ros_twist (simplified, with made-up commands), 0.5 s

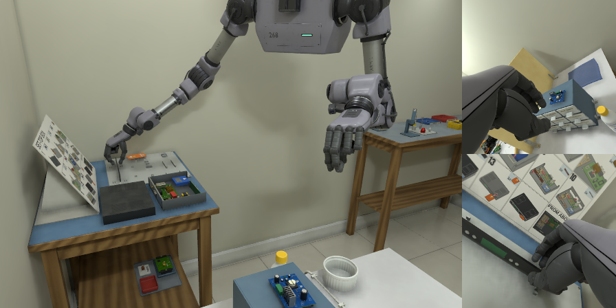R 349 -673 38, 6 -3 -100, 86 -51 7, 16, tips 15 32 124, 22 63 125, 5 62 125, -11 40 66, -27 38 60. L 437 316 292, 35 14 -93, -94 10 -33, 18, tips 15 -30 124, 22 -64 126, 5 -63 125, -11 -40 66, -27 -38 60. Base. Camera 1126 532 566, -75 -56 -34, -60 80 1

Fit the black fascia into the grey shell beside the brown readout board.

right_twist: {linear: {x: 0.001, y: 0.000, z: -0.006}, angular: {x: 0.00, y: 0.00, z: 0.00}}
right_gripper: {position: 0.001}
right_thumb: {thumb_x: 0.000, thumb_y: 0.009, thumb_z: 0.000}
right_index: {index_x: -0.001, index_y: -0.012, index_z: 0.000}
right_middle: {middle_x: 0.000, middle_y: -0.014, middle_z: 0.000}
right_ring: {ring_x: 0.000, ring_y: 0.000, ring_z: 0.000}
right_little: {little_x: 0.000, little_y: 0.000, little_z: 0.000}
left_twist: {linear: {x: 0.000, y: 0.000, z: 0.000}, angular: {x: 0.00, y: 0.00, z: 0.00}}
left_gripper: {position: 0.018}
left_thumb: {thumb_x: 0.000, thumb_y: 0.000, thumb_z: 0.000}
left_index: {index_x: 0.000, index_y: 0.000, index_z: 0.000}
left_middle: {middle_x: 0.000, middle_y: 0.000, middle_z: 0.000}
left_ring: {ring_x: 0.000, ring_y: 0.000, ring_z: 0.000}
left_little: {little_x: 0.000, little_y: 0.000, little_z: 0.000}
cmd_vel: {linear: {x: 0.000, y: 0.000}, angular: {z: 0.000}}
